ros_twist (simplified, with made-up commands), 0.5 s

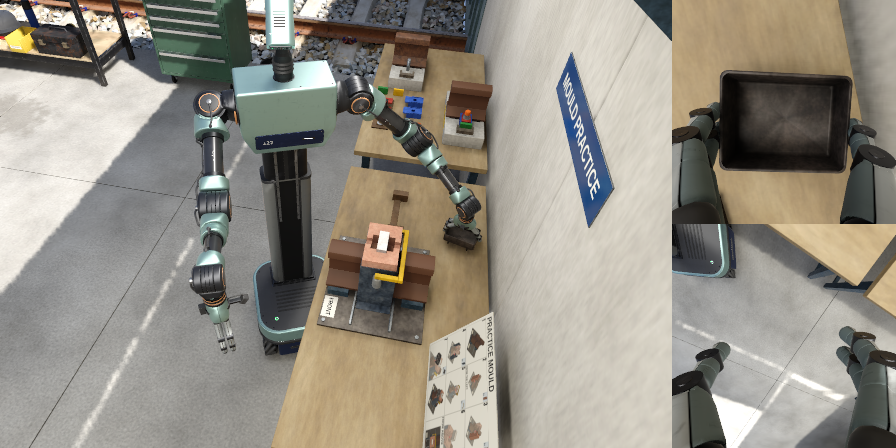R 663 -279 309, -1 0 -100, 99 14 -1, 117, tips 0 -68 145, 12 66 147, -12 66 146. L 244 686 44, -26 23 -94, 65 76 0, 126, tips 0 75 145, 12 -71 147, -12 -71 147. Base. Camera 1388 -144 1469, -66 17 -73, 22 98 2

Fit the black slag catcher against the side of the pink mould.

right_twist: {linear: {x: 0.000, y: 0.001, z: 0.000}, angular: {x: 0.00, y: 0.00, z: 0.00}}
right_gripper: {position: 0.117}
right_thumb: {thumb_x: 0.000, thumb_y: 0.000, thumb_z: 0.000}
right_index: {index_x: 0.000, index_y: 0.000, index_z: 0.000}
right_middle: {middle_x: 0.000, middle_y: 0.000, middle_z: 0.000}
left_twist: {linear: {x: 0.000, y: -0.001, z: 0.057}, angular: {x: 0.00, y: 0.00, z: 0.03}}
left_gripper: {position: 0.110}
left_thumb: {thumb_x: 0.000, thumb_y: -0.063, thumb_z: 0.002}
left_index: {index_x: 0.000, index_y: 0.050, index_z: 0.002}
left_middle: {middle_x: 0.000, middle_y: 0.049, middle_z: 0.003}
cmd_vel: {linear: {x: 0.000, y: 0.000}, angular: {z: 0.000}}
